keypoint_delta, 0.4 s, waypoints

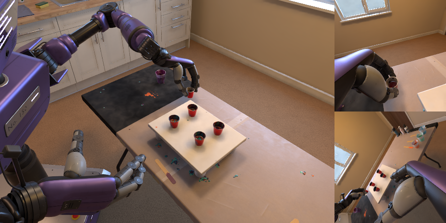R -180 558 462, 7 26 96, 89 41 -18, 168, tips 26 -19 216, 37 182 218, 7 183 219, -22 184 213, -49 181 180. L 116 800 1084, 30 90 -31, -73 0 -69, 32, tips 26 -51 218, 42 -110 219, 11 -108 220, -17 -75 98, -39 -74 89. Camera 1617, -1 66 75, 100 1 0

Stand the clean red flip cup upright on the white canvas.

R500500500 L522373417500500509483500483t500491498i499504499m500505498r500499500l501500500
